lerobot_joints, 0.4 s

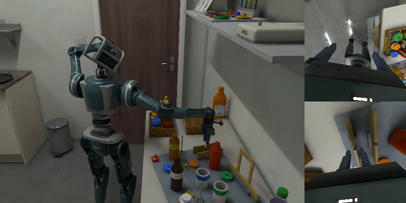R joints 95 120 -105 78 91 -79 10, 117 -717 96, 1 1 -100, -79 -61 -1, 28. L joints 135 35 -95 108 132 -99 74, 333 114 416, 0 0 -100, 0 -100 0, 110. Torso joints 494. Base. Camera -1247 -933 982, 84 37 -41, 40 -92 -1
{"right_j1.pos": 94.5, "right_j2.pos": 120.5, "right_j3.pos": -104.8, "right_j4.pos": 78.0, "right_j5.pos": 90.6, "right_j6.pos": -78.8, "right_j7.pos": 10.4, "right_grip.pos": 25, "left_j1.pos": 135.2, "left_j2.pos": 35.5, "left_j3.pos": -95.1, "left_j4.pos": 107.7, "left_j5.pos": 131.6, "left_j6.pos": -98.9, "left_j7.pos": 73.8, "left_grip.pos": 100, "t1.pos": 494.0, "forward.pos": 0.0, "left.pos": 0.0, "turn_left.pos": 0.0}

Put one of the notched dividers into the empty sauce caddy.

{"right_j1.pos": 94.7, "right_j2.pos": 119.6, "right_j3.pos": -106.6, "right_j4.pos": 77.7, "right_j5.pos": 90.4, "right_j6.pos": -77.6, "right_j7.pos": 10.8, "right_grip.pos": 25, "left_j1.pos": 135.2, "left_j2.pos": 35.5, "left_j3.pos": -95.2, "left_j4.pos": 107.6, "left_j5.pos": 131.6, "left_j6.pos": -98.9, "left_j7.pos": 73.8, "left_grip.pos": 100, "t1.pos": 494.0, "forward.pos": 0.0, "left.pos": 0.0, "turn_left.pos": 0.0}
